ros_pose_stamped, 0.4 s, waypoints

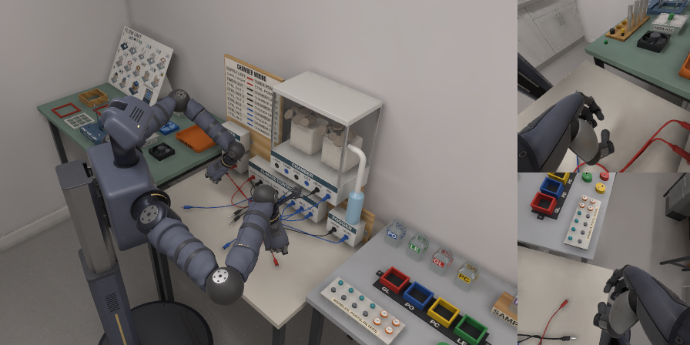R 411 -339 1059, 17 49 -85, 0 -87 -50, 9, tips 18 30 106, 18 64 108, 7 43 74, -10 40 66, -22 39 60. L 469 257 898, 29 33 -90, 94 -25 21, 9, tips 18 -30 106, 18 -64 108, 6 -43 74, -10 -40 66, -21 -39 60. Base. Camera -142 -1209 2133, 39 69 -61, 88 -48 1
right_pose: {position: {x: 0.4110, y: -0.3393, z: 1.0593}, orientation: {x: -0.962, y: 0.021, z: -0.085, w: 0.257}}
right_gripper: {position: 0.0089}
right_thumb: {thumb_x: 0.0176, thumb_y: 0.0298, thumb_z: 0.1062}
right_index: {index_x: 0.0175, index_y: 0.0642, index_z: 0.1081}
right_middle: {middle_x: 0.0067, middle_y: 0.0432, middle_z: 0.0736}
right_ring: {ring_x: -0.0102, ring_y: 0.0400, ring_z: 0.0660}
right_little: {little_x: -0.0216, little_y: 0.0386, little_z: 0.0596}
left_pose: {position: {x: 0.4691, y: 0.2565, z: 0.8977}, orientation: {x: -0.760, y: -0.609, z: -0.224, w: 0.040}}
left_gripper: {position: 0.0089}
left_thumb: {thumb_x: 0.0177, thumb_y: -0.0299, thumb_z: 0.1060}
left_index: {index_x: 0.0180, index_y: -0.0642, index_z: 0.1078}
left_middle: {middle_x: 0.0063, middle_y: -0.0433, middle_z: 0.0741}
left_ring: {ring_x: -0.0099, ring_y: -0.0402, ring_z: 0.0660}
left_little: {little_x: -0.0211, little_y: -0.0390, little_z: 0.0596}
base: {forward: 0.0000, left: 0.0000, turn_left: 0.000}

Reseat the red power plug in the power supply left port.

right_pose: {position: {x: 0.4108, y: -0.3394, z: 1.0593}, orientation: {x: -0.962, y: 0.022, z: -0.085, w: 0.257}}
right_gripper: {position: 0.0093}
right_thumb: {thumb_x: 0.0174, thumb_y: 0.0303, thumb_z: 0.1063}
right_index: {index_x: 0.0172, index_y: 0.0641, index_z: 0.1081}
right_middle: {middle_x: 0.0066, middle_y: 0.0433, middle_z: 0.0738}
right_ring: {ring_x: -0.0103, ring_y: 0.0399, ring_z: 0.0660}
right_little: {little_x: -0.0211, little_y: 0.0391, little_z: 0.0592}
left_pose: {position: {x: 0.4871, y: 0.3410, z: 0.8889}, orientation: {x: -0.903, y: -0.376, z: -0.199, w: 0.060}}
left_gripper: {position: 0.0091}
left_thumb: {thumb_x: 0.0178, thumb_y: -0.0297, thumb_z: 0.1063}
left_index: {index_x: 0.0179, index_y: -0.0643, index_z: 0.1079}
left_middle: {middle_x: 0.0063, middle_y: -0.0434, middle_z: 0.0744}
left_ring: {ring_x: -0.0101, ring_y: -0.0408, ring_z: 0.0653}
left_little: {little_x: -0.0216, little_y: -0.0390, little_z: 0.0597}
